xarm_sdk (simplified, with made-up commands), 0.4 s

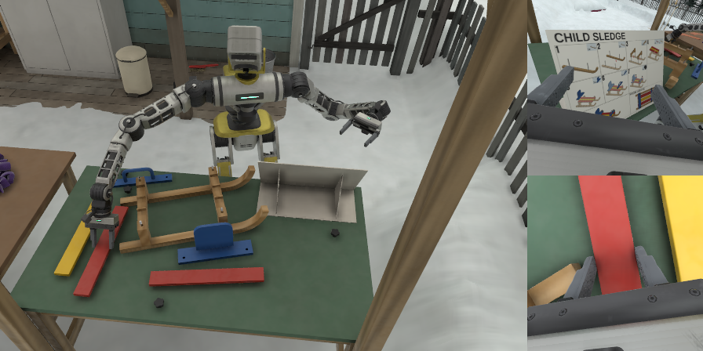R 524 -630 37, 47 -13 -87, -27 -96 0, 55. L 317 403 264, 59 -78 -19, -80 -60 -3, 110. Base. Camera 1550 -228 1318, -70 15 -69, 18 98 2
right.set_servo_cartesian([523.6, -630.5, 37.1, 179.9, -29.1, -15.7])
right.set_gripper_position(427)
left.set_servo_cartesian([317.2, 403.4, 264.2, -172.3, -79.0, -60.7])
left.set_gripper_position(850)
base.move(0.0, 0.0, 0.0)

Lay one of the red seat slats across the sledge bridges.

right.set_servo_cartesian([523.2, -630.0, 113.0, 180.0, -29.2, -16.1])
right.set_gripper_position(350)
left.set_servo_cartesian([316.8, 403.7, 264.2, -172.2, -79.1, -60.7])
